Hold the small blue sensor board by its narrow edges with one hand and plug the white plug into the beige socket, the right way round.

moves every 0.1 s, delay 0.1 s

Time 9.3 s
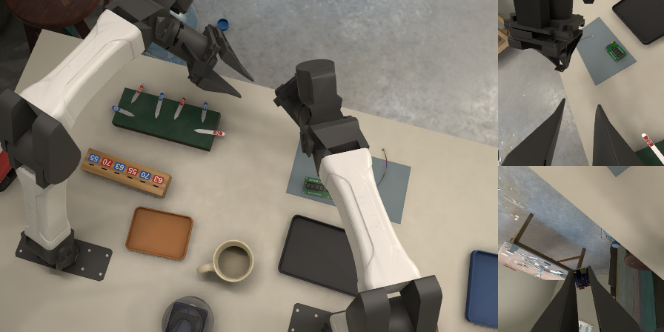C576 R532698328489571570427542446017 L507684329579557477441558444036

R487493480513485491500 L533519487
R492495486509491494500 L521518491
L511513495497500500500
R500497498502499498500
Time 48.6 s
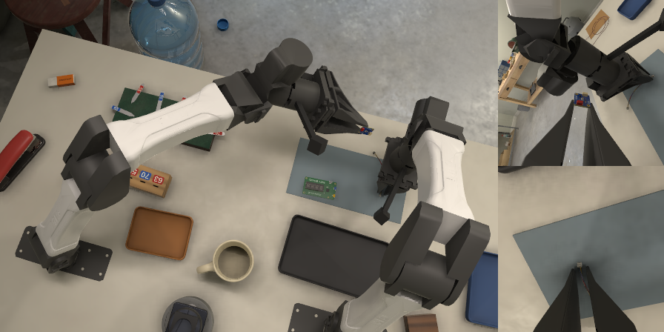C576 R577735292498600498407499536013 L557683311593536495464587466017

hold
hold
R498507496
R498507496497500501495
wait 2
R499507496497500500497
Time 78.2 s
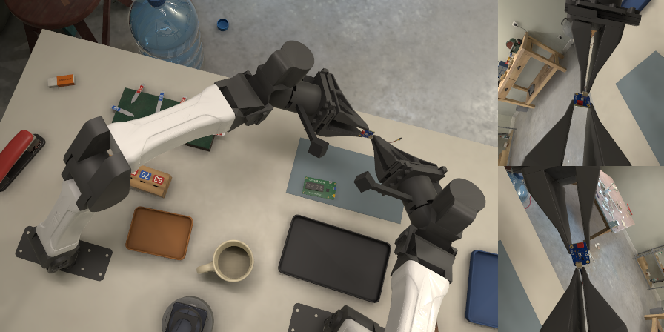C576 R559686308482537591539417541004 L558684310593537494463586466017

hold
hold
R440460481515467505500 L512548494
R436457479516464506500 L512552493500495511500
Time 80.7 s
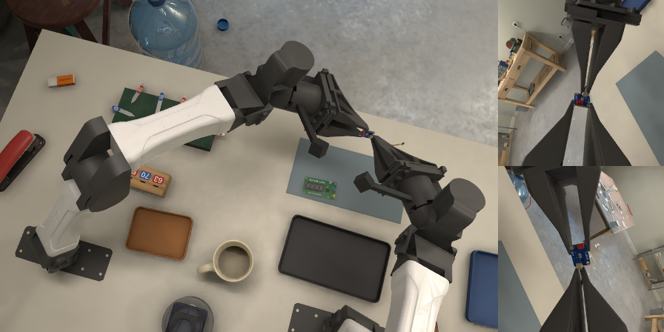C576 R559686308482536591539417541004 L558684310593537494463586466017

R437458480516465506500 L512551493500495511500
R444463484514469505500 L511544494500495509500
R451468487512473504500 L510538495500496508500
R459474490510478504500 L508531495500497507500
R466479493508482503500 L507525496500498505500
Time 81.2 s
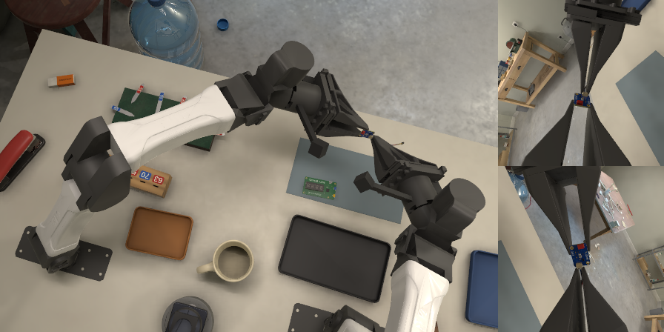C576 R559686308483537591539417541004 L558684310593537494463586466017

R474485495506487502500 L506518496500498504500
R482491497504491502500 L505511497500499502500
R490496499502495501500 L503504497500500501500
R498502500500500500500 L502497498500500500500
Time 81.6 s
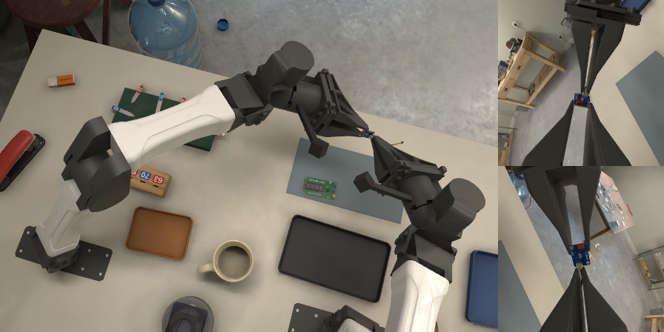C576 R560686309485537591539417540004 L557684310593537494463587466017

R505507501498503499500 L500491498501501498500
R506508501497504499500 L500490498
hold
hold
L501490497501501498519
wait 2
R503507500498502500500
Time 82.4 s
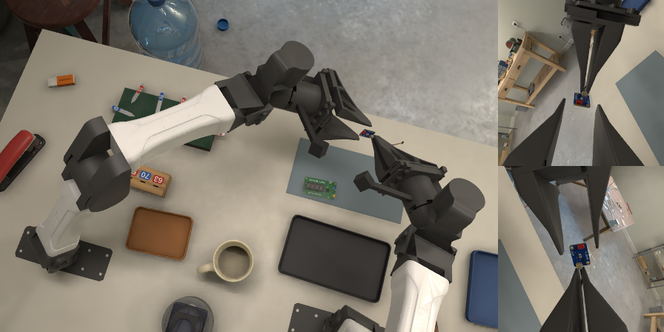C576 R561687309486538592539417540004 L557684310593537494463587466036

L500490497
L497489497
L494488497
R502506500 L486485496
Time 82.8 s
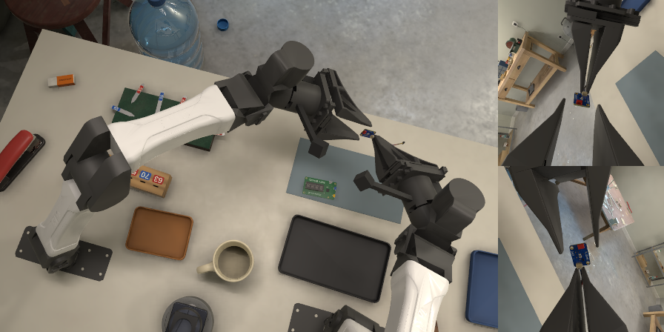C576 R561687309486538592540417540004 L557683310593537494464587466036

R503507501497501499500 L477482497
R506512505493501496500 L469479500
R509516509489499492500 L466479504501501499500
R512516513486498489500 L463487510498501502500
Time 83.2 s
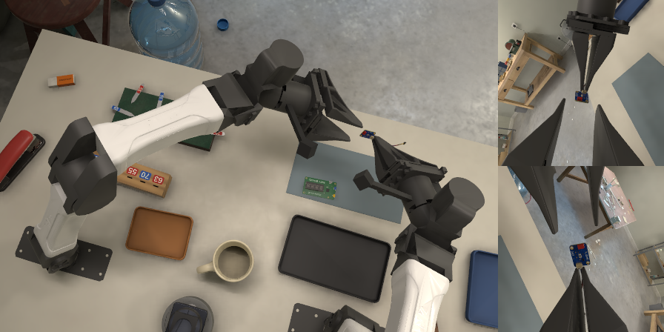C576 R562690309488543589538419545004 L549680310593537493463586466036

R512516513485496487500 L460499516495502506500
R511518510483494486500 L458510521490503511500
R511520506481492486500 L457516523486503513500
R510522503480490486500 L458511522484503512500
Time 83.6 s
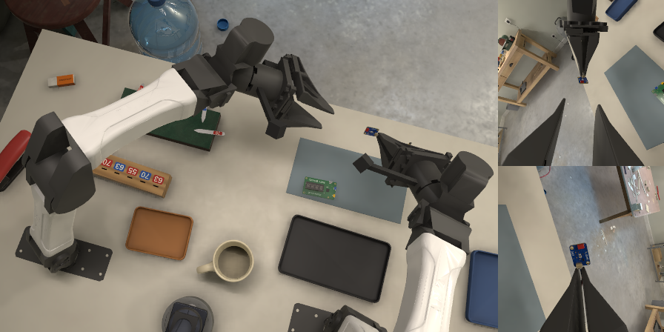C576 R567697313491562578522425562004 L535682317588546488454578459036

R510523501479488486500 L461508521483503510500
R509523498478486486500 L465506518483502508500
R509522495478485487500 L469505515484501507500
R508520491478483488500 L480504510489501504500
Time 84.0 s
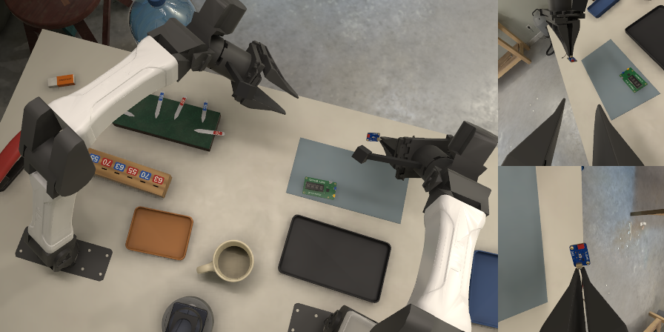C576 R570705313494582557499443582004 L520684324582552476444562445036

R508518488478482490500 L491502505
R507516487478481491500
R507515485479481492500
R507513484480480493500
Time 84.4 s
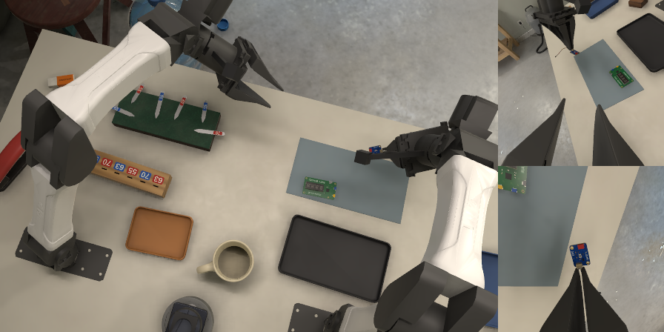C576 R573711308495595531473469591004 L517684325580553472442557441036

R507512483480480494500
R507514484481480496500
R506519485483482497500
R505528490488487498500
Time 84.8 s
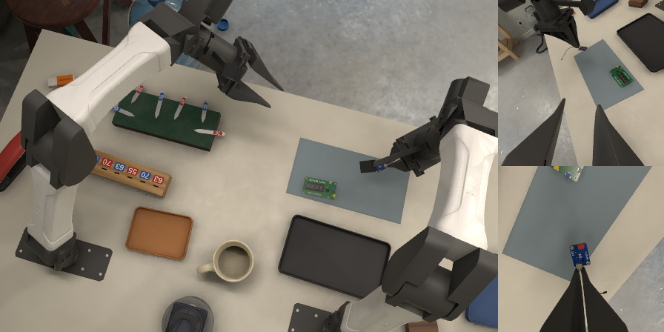C576 R576716302496600506450493586004 L517684325580553472442557441036

R502536494493492499500
R500539496496496500500
R498538494
R498530495
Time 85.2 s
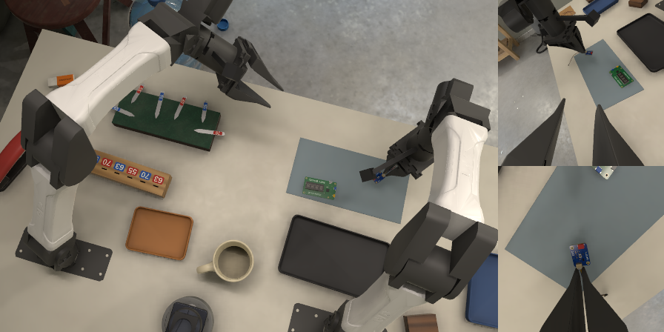C576 R577727300497600498443500582004 L517684325580553472442557441036

R498522495
R499516497
R499514497
R499512498
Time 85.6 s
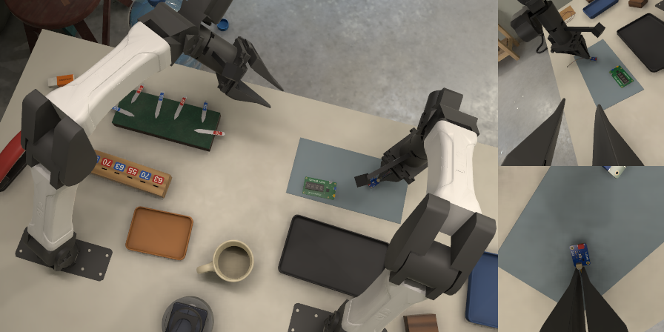C576 R577734300497600498443500582004 L517684325580553472442557441036

R499510498
R499508498
hold
hold
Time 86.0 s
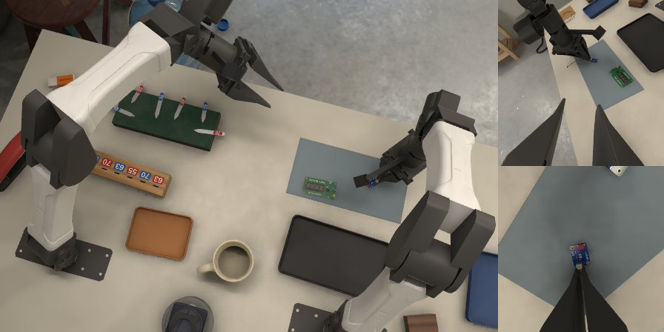C576 R577735300497600498443500582004 L517684325580553472442557441036

R499507497498499500516
hold
hold
hold
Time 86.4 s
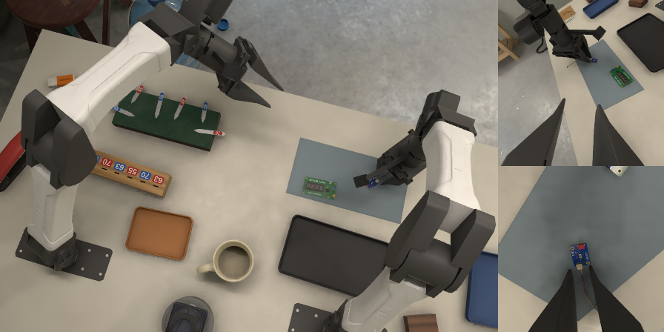C576 R577735300497600497443500582020 L517684325580553472442557441036

R499505498
R499504498
R499499498
R499493498
R500483499
R501473501
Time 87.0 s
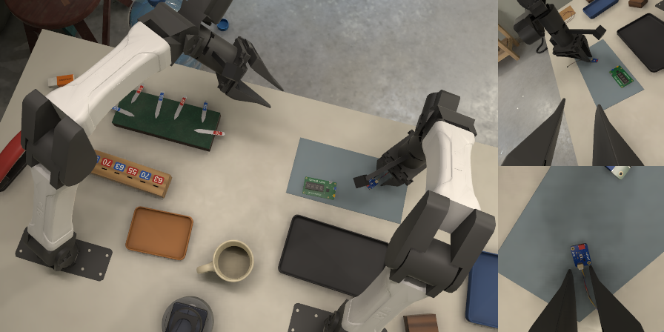C576 R576734298496600495443502582020 L517684325580553472442557441036

R501465503
R501459503
R501457502
R501459501
